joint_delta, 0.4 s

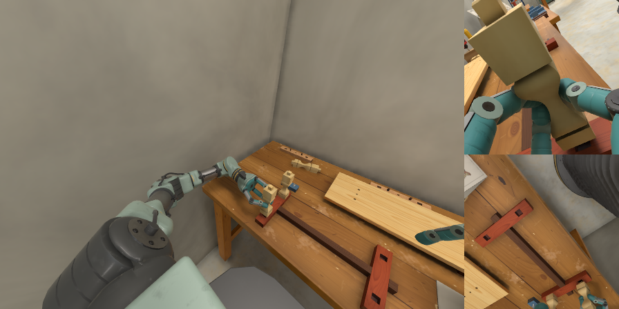R joints 112 35 -74 120 -108 132 112, 352 -136 326, 0 0 -100, -37 93 0, 142, tips 0 -82 147, 71 41 147, -71 41 147. L joints 33 51 -36 77 -68 100 147, 457 232 101, -7 -99 -11, -100 6 2, 7, tips 0 23 146, 5 -3 145, -5 -3 145. Torso joints 331. Base. Head 45 35. Camera 88 63 583, 58 58 -57, 70 -71 0

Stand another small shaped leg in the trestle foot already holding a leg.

Ri500500500m500500500 L500498499495498499495515t500475487i470515473m529515475 B500500500
